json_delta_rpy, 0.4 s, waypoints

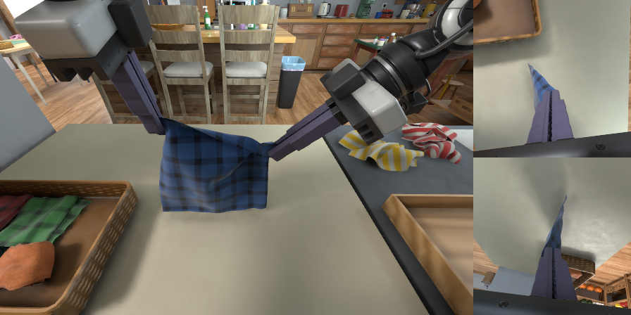R 423 -73 964, 8 67 -74, -99 0 -11, 2. L 423 132 1020, 27 -3 -96, 96 0 27, 2. Base. Head 0 40. Camera 155 0 1173, 77 0 -64, 0 -100 0

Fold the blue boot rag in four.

{"right": {"position": {"x": 20.0, "y": 0.0, "z": -30.0}, "rotation": {"roll": -1.6, "pitch": -1.1, "yaw": -0.5}, "grip": 0.00}, "left": {"position": {"x": 20.0, "y": 0.0, "z": -30.0}, "rotation": {"roll": -0.8, "pitch": 0.0, "yaw": -0.4}, "grip": 0.00}, "base": {"forward": -0.1, "left": 0.0, "turn_left": 0.0}}
